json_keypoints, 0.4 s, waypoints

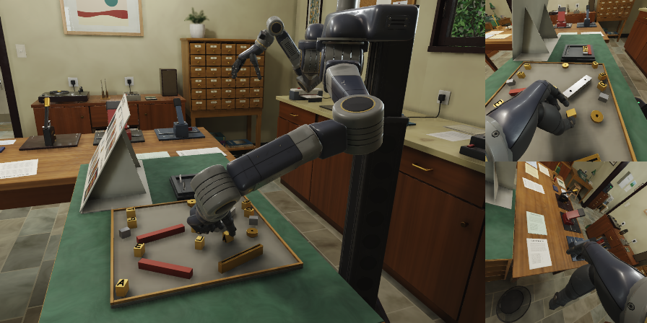R 340 -400 312, 0 -1 -100, 97 -26 0, 96, tips 15 -12 123, 21 106 124, 4 106 125, -13 107 122, -28 104 102. L 358 448 44, -36 -39 -85, -73 69 0, 13, tips 15 -27 124, 15 -66 125, 6 -44 75, -9 -40 66, -21 -39 60. Base. Camera 297 1156 446, 3 -95 -32, -100 -4 2
{"right": {"points": [340.3, -399.2, 432.2, 283.9, -385.0, 312.3, 396.0, -414.6, 312.1], "thumb": [15.0, -12.1, 123.1], "index": [21.1, 105.7, 124.2], "middle": [3.9, 106.3, 125.3], "ring": [-12.6, 106.7, 121.6], "little": [-28.2, 104.4, 102.2]}, "left": {"points": [402.0, 494.0, 145.4, 346.2, 458.9, 43.8, 370.3, 436.1, 43.8], "thumb": [14.8, -26.9, 124.1], "index": [15.4, -66.2, 125.2], "middle": [6.5, -44.0, 74.5], "ring": [-9.5, -40.2, 66.1], "little": [-21.4, -38.8, 59.6]}, "base": [0.0, 0.0, 0.000]}

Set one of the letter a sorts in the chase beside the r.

{"right": {"points": [340.4, -399.2, 432.2, 283.9, -385.0, 312.3, 396.1, -414.6, 312.1], "thumb": [14.9, -12.0, 123.1]}, "left": {"points": [402.5, 493.5, 130.9, 346.1, 458.1, 29.7, 370.5, 435.2, 29.6], "thumb": [14.9, -27.0, 123.8], "index": [15.4, -66.2, 125.1], "middle": [5.6, -43.9, 74.2], "ring": [-9.5, -40.2, 66.2], "little": [-21.3, -38.7, 59.4]}, "base": [-0.1, 0.1, 0.000]}
